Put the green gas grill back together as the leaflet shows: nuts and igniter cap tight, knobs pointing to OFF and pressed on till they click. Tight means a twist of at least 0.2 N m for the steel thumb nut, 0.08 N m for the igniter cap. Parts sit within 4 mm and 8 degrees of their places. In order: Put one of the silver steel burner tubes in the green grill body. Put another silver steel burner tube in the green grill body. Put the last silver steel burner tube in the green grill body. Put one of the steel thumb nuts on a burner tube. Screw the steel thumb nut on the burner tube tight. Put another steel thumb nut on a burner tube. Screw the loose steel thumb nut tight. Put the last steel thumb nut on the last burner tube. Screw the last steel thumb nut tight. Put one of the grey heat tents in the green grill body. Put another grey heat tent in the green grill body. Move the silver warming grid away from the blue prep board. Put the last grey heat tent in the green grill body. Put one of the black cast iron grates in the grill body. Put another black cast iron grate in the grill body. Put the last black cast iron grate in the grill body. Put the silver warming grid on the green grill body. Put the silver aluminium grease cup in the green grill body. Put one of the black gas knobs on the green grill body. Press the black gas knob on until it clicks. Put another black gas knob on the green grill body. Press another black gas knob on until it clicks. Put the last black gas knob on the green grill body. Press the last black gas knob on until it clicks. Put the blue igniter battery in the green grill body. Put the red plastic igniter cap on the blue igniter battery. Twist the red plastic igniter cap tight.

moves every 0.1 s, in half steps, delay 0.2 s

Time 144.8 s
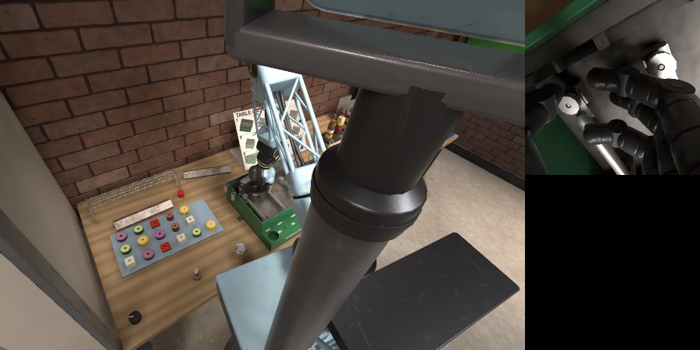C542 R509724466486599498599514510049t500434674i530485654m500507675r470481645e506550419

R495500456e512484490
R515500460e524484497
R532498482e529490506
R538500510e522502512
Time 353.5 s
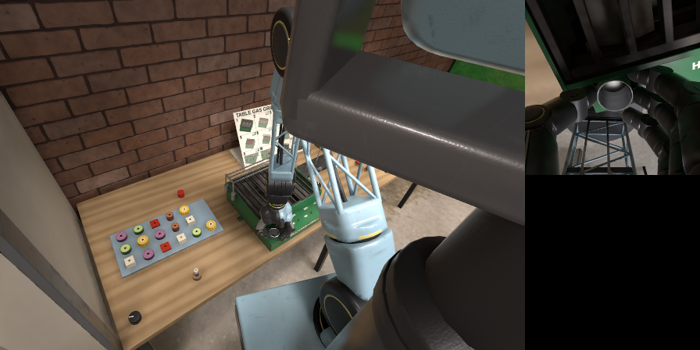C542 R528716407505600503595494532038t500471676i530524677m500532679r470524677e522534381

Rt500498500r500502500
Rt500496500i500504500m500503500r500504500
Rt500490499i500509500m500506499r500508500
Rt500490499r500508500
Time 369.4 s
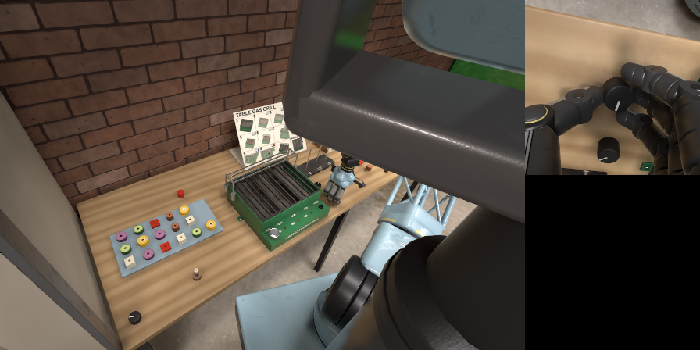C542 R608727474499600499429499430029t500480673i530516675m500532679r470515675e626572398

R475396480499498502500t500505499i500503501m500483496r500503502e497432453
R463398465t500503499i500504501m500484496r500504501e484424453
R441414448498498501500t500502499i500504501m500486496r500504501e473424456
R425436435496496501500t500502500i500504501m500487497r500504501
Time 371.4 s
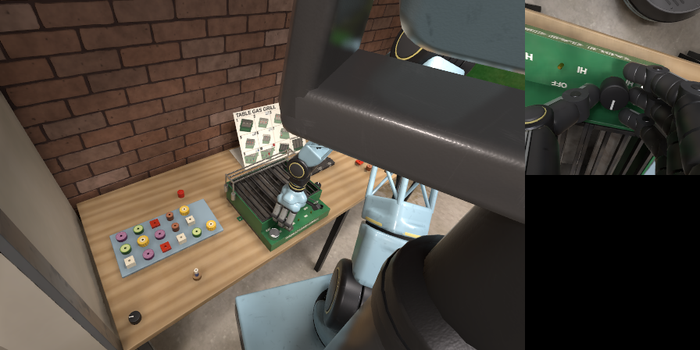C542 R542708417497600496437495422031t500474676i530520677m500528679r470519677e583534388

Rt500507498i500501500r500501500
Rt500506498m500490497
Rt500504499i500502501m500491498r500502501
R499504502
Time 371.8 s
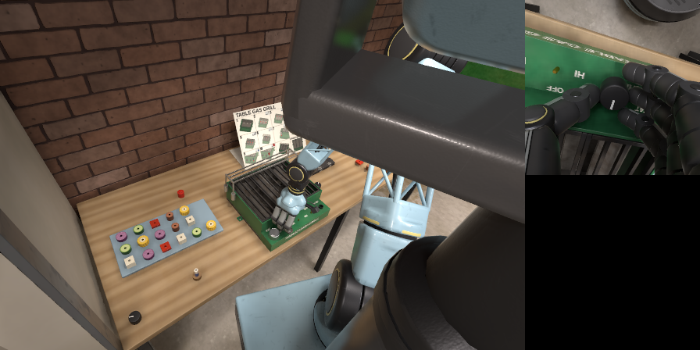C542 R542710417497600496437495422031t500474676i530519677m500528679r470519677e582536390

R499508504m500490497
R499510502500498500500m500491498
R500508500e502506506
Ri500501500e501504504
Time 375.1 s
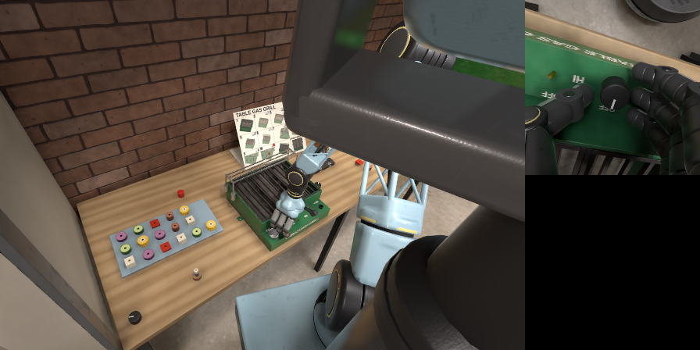C542 R542716418497600496438495422043t500465676i530530678m500532678r470530678e580540394

R498492499m500507501r500503501
R498474499
R495466491
R486470481499500502500m500500501r500499500
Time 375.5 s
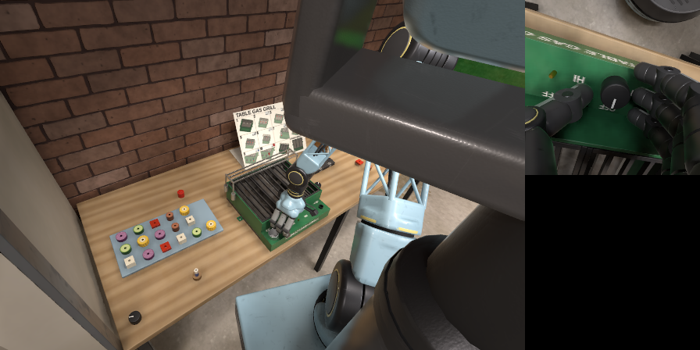C542 R542715418497600496438495421046t500465675i530531678m500534677r470532678e581539394

R479482473497500503500m500496500r500499500
R477492471495500504500m500494500
R481502477m500495500
R490512488
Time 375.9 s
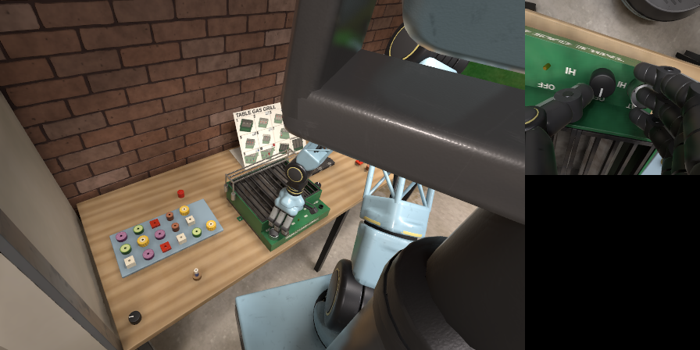C542 R539709414496600495438494422049t500465676i530531678m500538678r470532678e582535389

R499516496m500498500
R500514500
R500516500
R499518498
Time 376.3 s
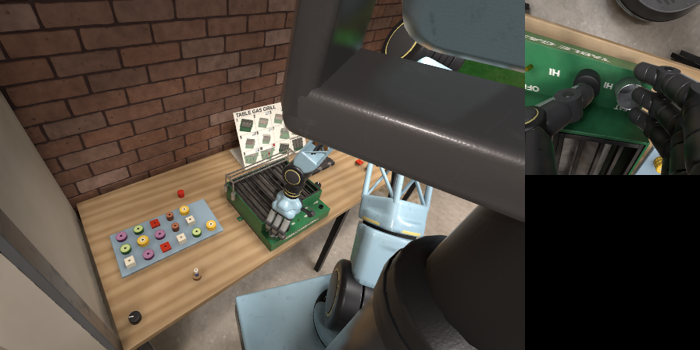C542 R537710411495600494438492422043t500466675i530531678m500533678r470532678e580535390

R499518498t500498502
R499516498497500503500
Rt500497503
Rt500496503
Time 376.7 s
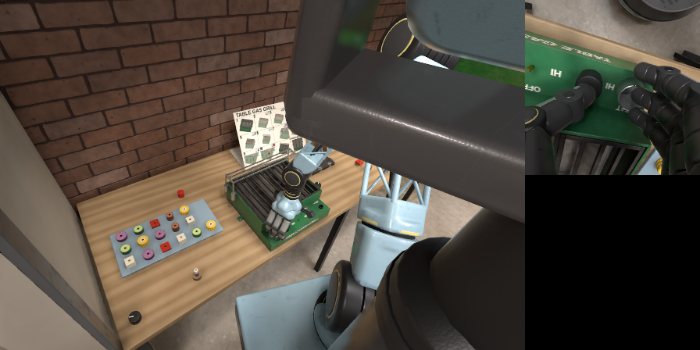C542 R537711411496600495438494422041t500468674i530531678m500532678r470532678e577535390

Rt500495503
R497504497t500490503i500504501m500503500r500503500
R497478497t500487503i500506501m500505500r500505500
R487448491497496503500t500487502r500505500
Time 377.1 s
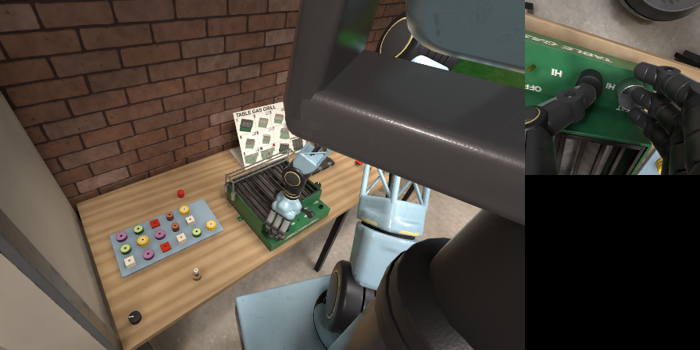C542 R537711411496600496438494422041t500468675i530531678m500532678r470532678e577535390

R470426475499490502500t500496500i500503500
R440436457498482501500t500502499
R412466442498476501500t500504499
R402494435500472500500t500503499e438496508
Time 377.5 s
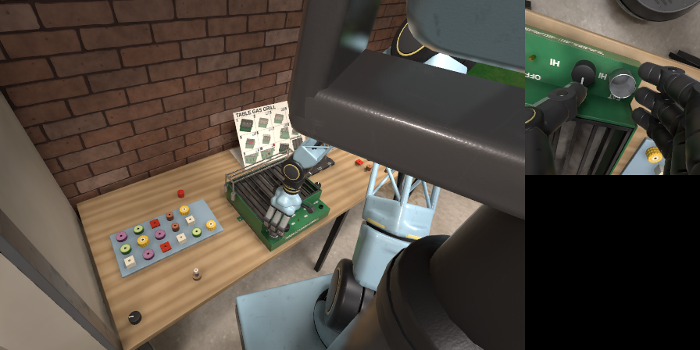C542 R533701409495600494441493420057t500456678i530537679m500537678r470537678e581529383

R402506435500470500500e430506518
R406512436500472500500t500501499e422510519
R409514437502472499500e415510515
R409512437502472499500e414510511
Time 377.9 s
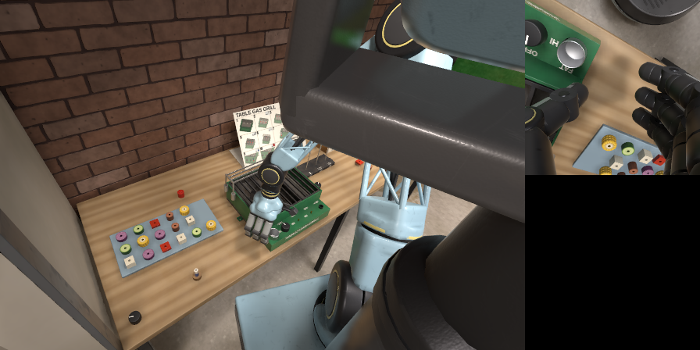C542 R514697396497600494458493410054t500460677i530537678m500537678r470537678e569527382

R409512437500472500500e413512509
R409512437500474500500e412516507
R404514436501472502500
R401514433501470502500
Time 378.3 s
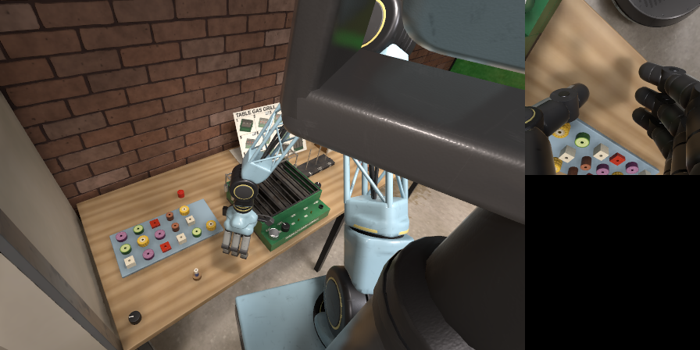C542 R494700382499600494477494403053t500461676i530537678m500537678r470537678e550529384

R399514432502470499500
R396512430502470501500
R396514428502470501500
R396514428501468502500
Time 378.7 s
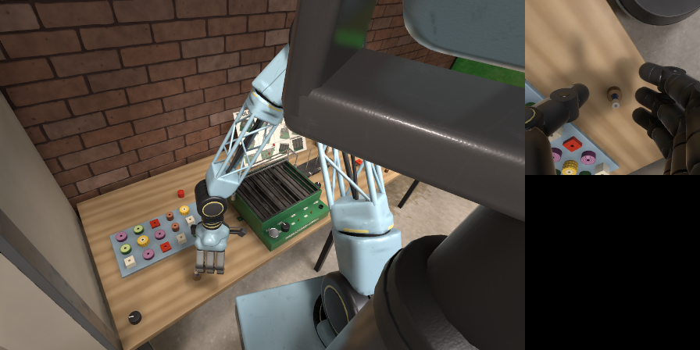C542 R473703368501600495499495400053t500461676i530537678m500537678r470537678e529534385

R394514429501468502500
R396514428502468501500e414546492
R396514428502470501500e415550487
R396514428501470502500
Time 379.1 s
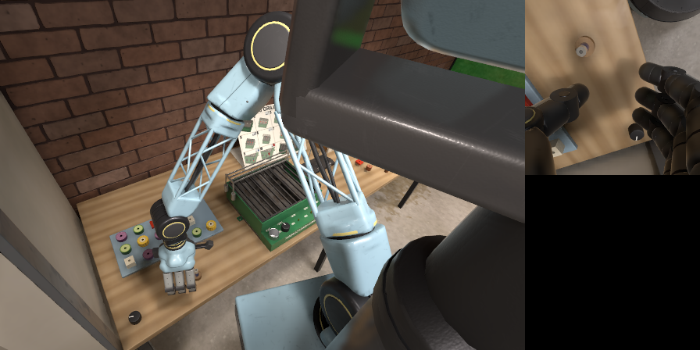C542 R450706353501600497522496403053t500461676i530537678m500537678r470537678e509542383

R404512434501472502500
R417510443501474502500
R435508456501480504500
R453508468501486504500
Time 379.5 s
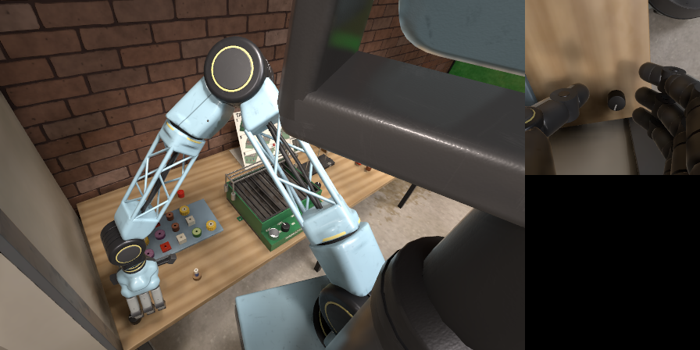C542 R428709338502600498544497410053t500461676i530537678m500537678r470537678e491553380

R473504479501492502500
hold
R498498501
hold
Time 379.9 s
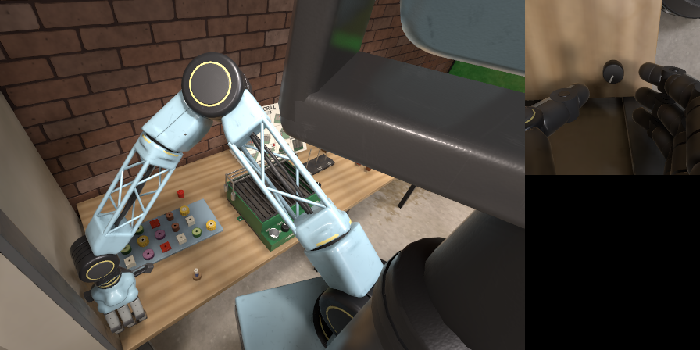C542 R417711330501600499554498416053t500461676i530537678m500537678r470537678e483559377

R500500500
R502510499
R504528501500502500500
R504546501500504500500
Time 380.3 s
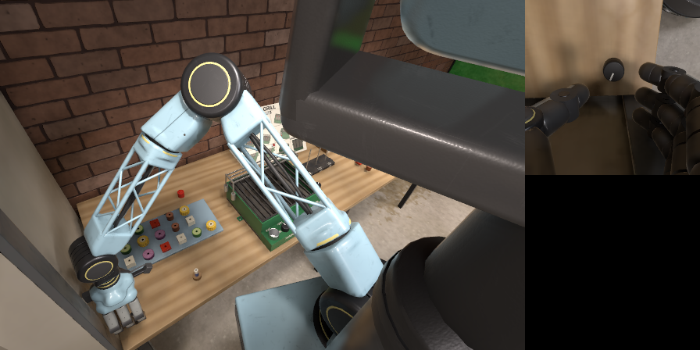C542 R416711330501600499554499416053t500461676i530537678m500537678r470537678e483559377

R502556501500504500500
R502554499500504500500e473534500
R502546499e477530500
R502538499e483524499
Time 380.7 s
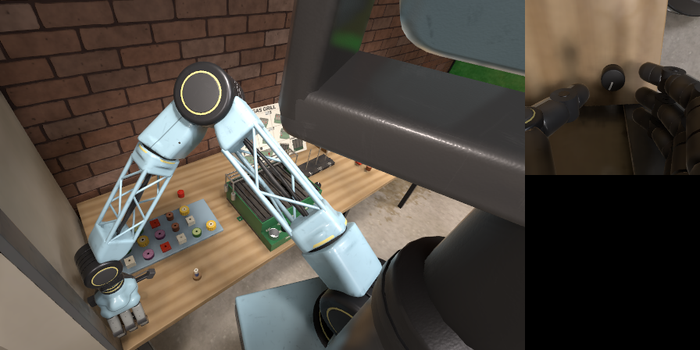C542 R417719330501600499552498415053t500461676i530537678m500537678r470537678e478563376

R502526499e487516498
R500516500e493508498
Re498502499
hold
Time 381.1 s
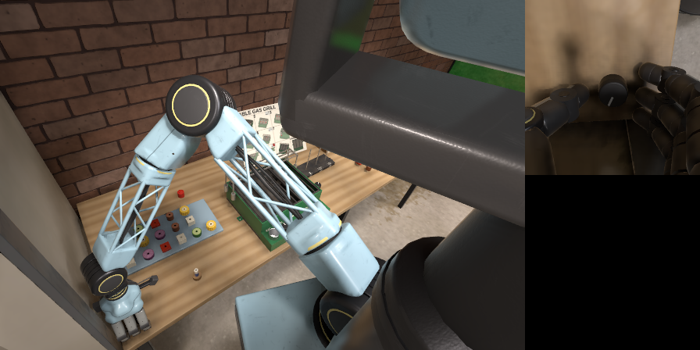C542 R417728330501600499551498414053t500461676i530537678m500537678r470537678e474569377

hold
hold
R502472499
R500444500
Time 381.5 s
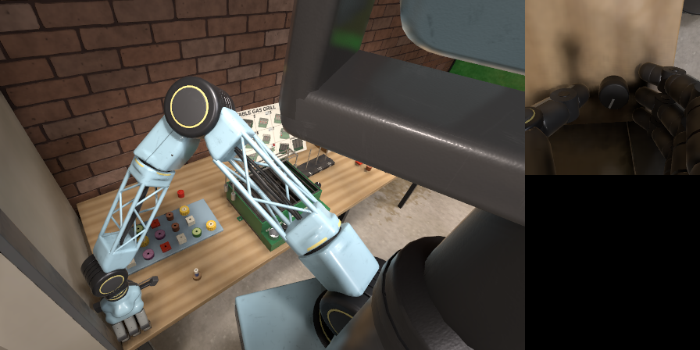C542 R417729330501600499551499414053t500461676i530537678m500537678r470537678e474569376

R501424502501496502500
R502422499500492500500e540456509
R500440500500486500500
R502464499499482498500
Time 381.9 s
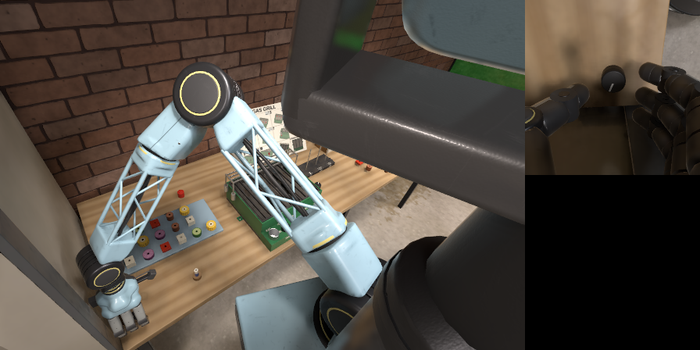C542 R417716330500600499553499415053t500461676i530537678m500537678r470537678e479562376

R502486499499488498500
hold
R500500500
hold
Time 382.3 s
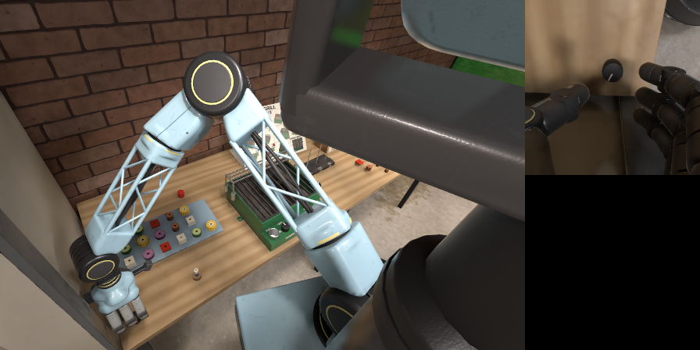C542 R417710330501600499560499420053t500461676i530537678m500537678r470537678e484558378

R500504500
R500520500
R500538500
R500554500
R500560500
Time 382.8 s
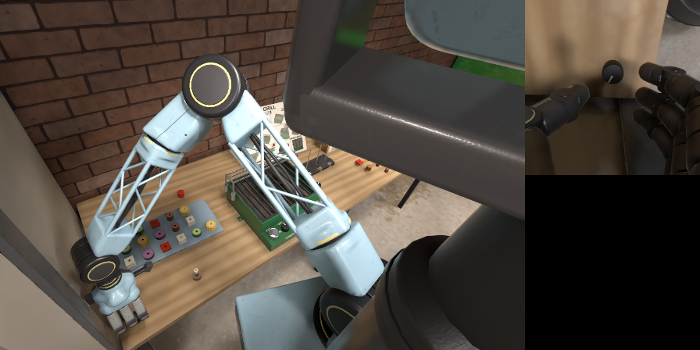C542 R417712330501600499560499420053t500461676i530537678m500537678r470537678e483559378

R502554499
R502544499501502502500
R500532500
R500522500
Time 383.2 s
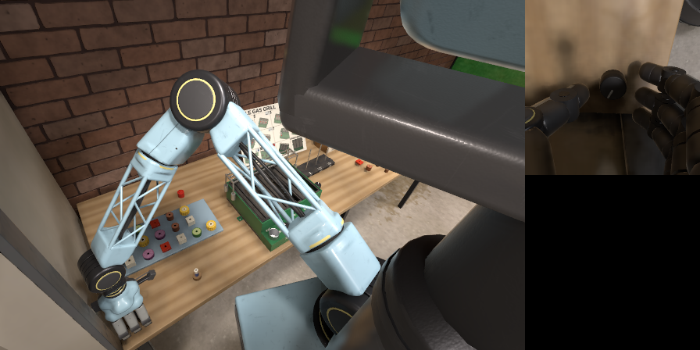C542 R417724330501600499560498420053t500461676i530537678m500537678r470537678e477567378

R500512500
hold
hold
Rt500501500i500498500m500498500r500498500
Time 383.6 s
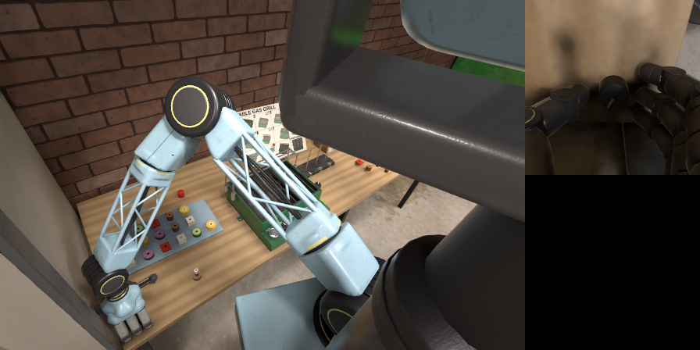C542 R417729330501600499560499420053t500461676i530537678m500537678r470537678e474570377

Rt500505500i500494500m500494500r500494500
Rt500508500i500491500m500491500r500491500
Rt500511500i500489500m500489500r500489500
Rt500511500i500494500m500494500r500494500
Rt500505500i500494500m500494500r500494500
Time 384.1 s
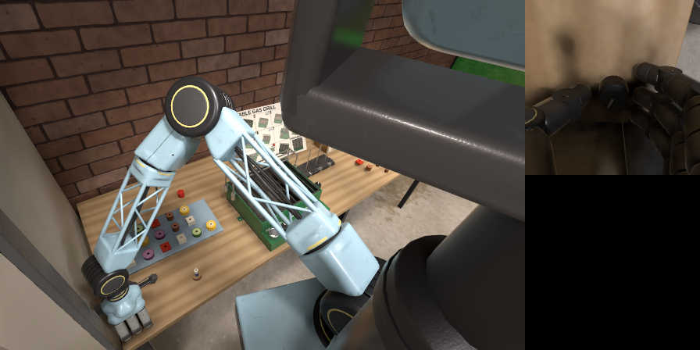C542 R417729330500600499560499420044t500464676i530532678m500532678r470532678e474570377

Rt500502499i500498499m500497499r500498499
Rt500510496i500494498m500491497r500494498
R502496501t500518493i500491497m500488496r500491497
R507474504t500520493i500491497m500487496r500491497e520486511
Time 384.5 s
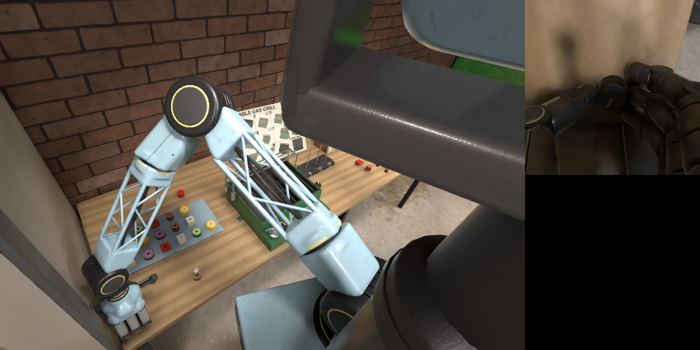C542 R417729330500600499560499420033t500471676i530524678m500527679r470524678e474570377

R516450512500504500500t500519493i500492498m500483495r500492498
R543440531500510500500t500515495m500479494
R571444550499516498500t500511497i500498500m500481495r500498500
R592454565498522499500t500507498i500501501m500482495r500501501
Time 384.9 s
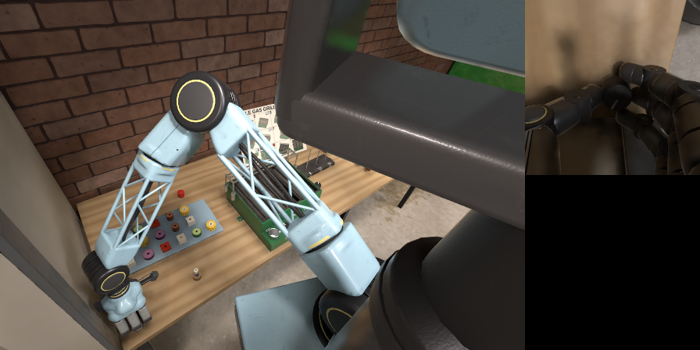C542 R419723331500600499559499419029t500478673i530515675m500531679r470515675e478566378

R603464574498526499500t500504499i500503501m500484496r500503501
R608470577499526498500t500503499i500504501m500485496r500504501
R608474577499526498500t500501500i500504502m500487497r500504502e595450524
R607476575498526499500i500504501r500504501
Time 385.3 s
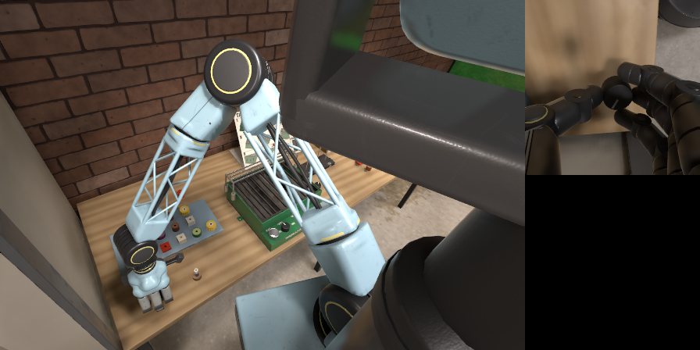C542 R437713344500600498546499411030t500478674i530514675m500531680r470514675e496551382

R606478577498526499500t500502500m500488497
R606476577499524498500m500490497
R605476575499524498500t500504499m500488497
R605478573499524498500t500506498
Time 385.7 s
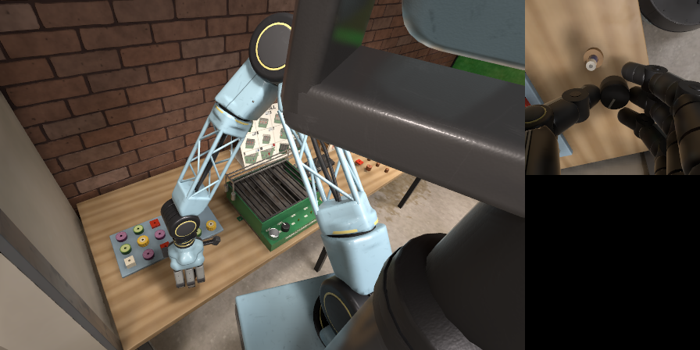C542 R460708361500600497528498404031t500474675i530519677m500528679r470519677e517540386

R605478573499524498500t500507498i500499500m500489497r500499500e576456476
R603478574499526498500e555450455
R603476574499526498500e549454452
R606476577499526498500e551462460
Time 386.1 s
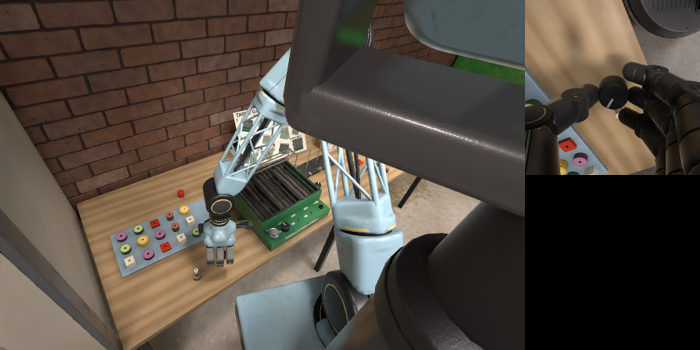C542 R483703377500600497510497401031t500473676i530519677m500527679r470519677e537531384

R609476579499526498500m500490497e551468466
R605476575500526500500t500506498i500501500r500501500e545474470
R605476575500524500500e540478472
R605476575499524498500e537484479
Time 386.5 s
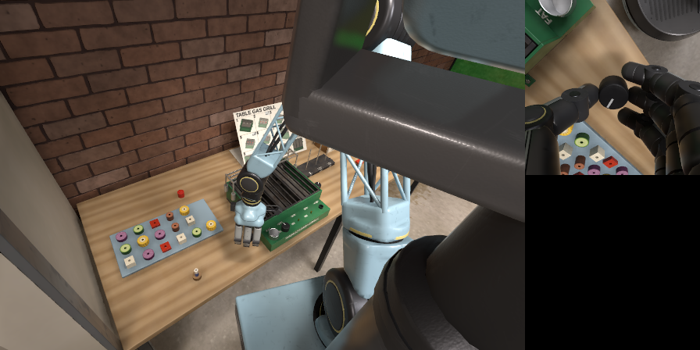C542 R506698393499600496490496401031t500473676i530518677m500527679r470518677e549523376

R603476574499524498500t500507498e547490488
R603482574499524498500t500508498i500499500m500489497r500499500e556498498
R606488577499526498500
R603510574499524498500
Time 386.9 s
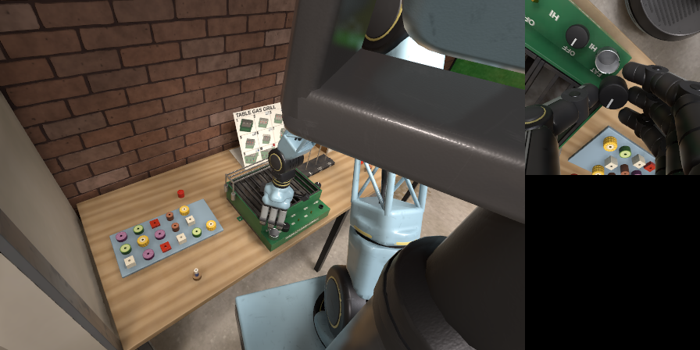C542 R528693409498600496472495404031t500473676i530519677m500527679r470519677e559519372

R597534569500524500500m500490497
R571562550502518499500
R541578527502510499500t500506498i500501500m500491497r500501500
R514572511
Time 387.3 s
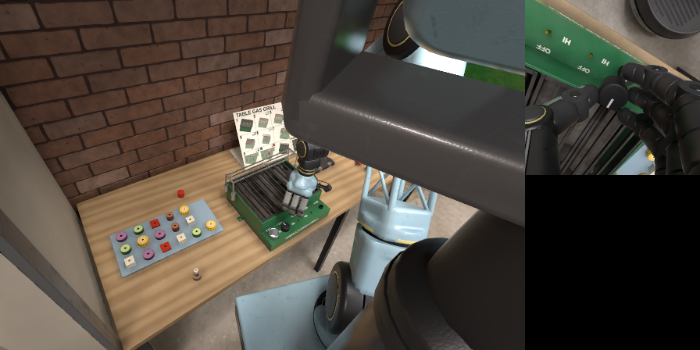C542 R551694425497600495455494411030t500473676i530518677m500527679r470518677e573524377

R503554503t500505499
R499530498t500506498m500489497
Rt500507498i500499500r500499500
R498500499
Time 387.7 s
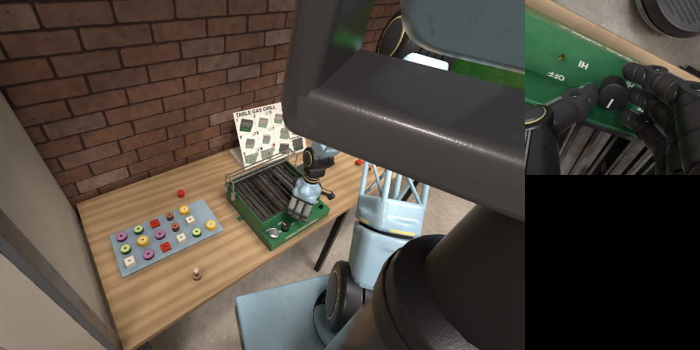C542 R556709429497600495451494413031t500473676i530519677m500527679r470519677e575534389

hold
hold
R500504500499496498500
R498508501501490498500
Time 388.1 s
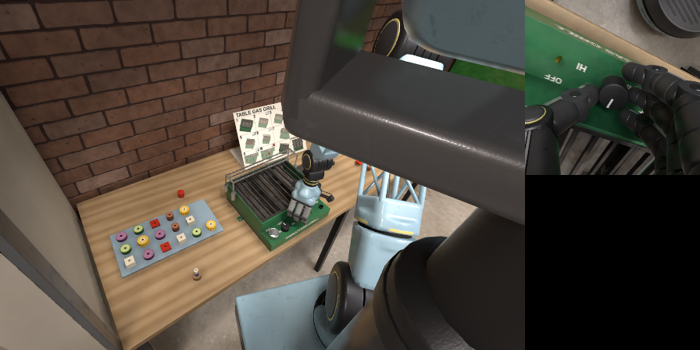C542 R556710429497600496451495413031t500473676i530518677m500527679r470518677e574534390

R496510501502490499500t500506498i500501500r500501500
R498508499m500490497
R502506499500500500500
R500504500
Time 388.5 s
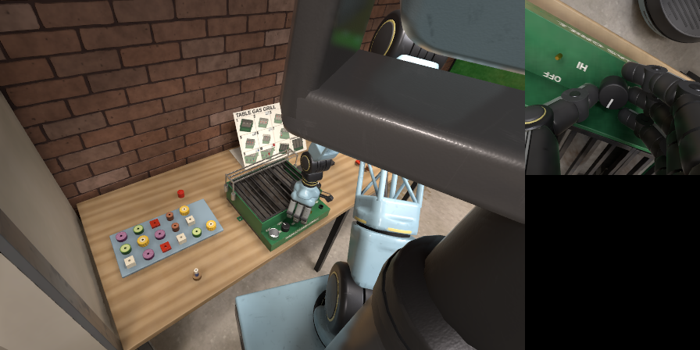C542 R556712429498600496455496411031t500473676i530518677m500527679r470518677e573535391

R500504500t500508498i500499500m500489497r500499500
R500504500
R500504500
R500504500
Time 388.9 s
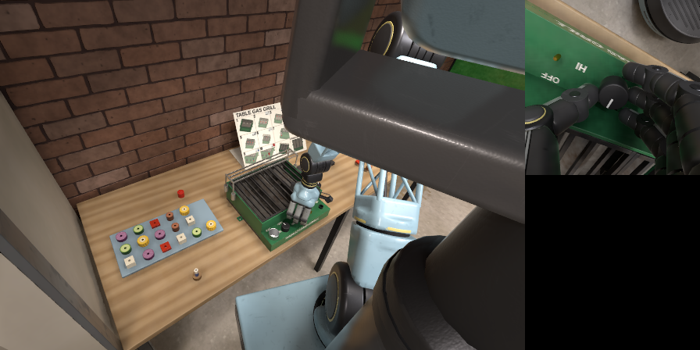C542 R556713429498600496455496411030t500473676i530519677m500527678r470519677e573536392

R500508500t500507498m500490498
R500510500t500506498i500501500m500491498r500501500
R500510500
R498496501t500505499
